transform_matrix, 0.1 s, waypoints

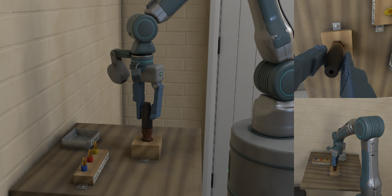R 365 307 121, -1 -1 -100, 100 -5 -1, 31. Camera -118 1258 449, 43 -87 -25, -90 -44 0
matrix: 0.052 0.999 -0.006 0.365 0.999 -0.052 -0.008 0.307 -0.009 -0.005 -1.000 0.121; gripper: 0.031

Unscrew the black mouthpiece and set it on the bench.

matrix: -0.666 0.746 -0.004 0.360 0.746 0.666 -0.004 0.317 0.000 -0.006 -1.000 0.122; gripper: 0.001
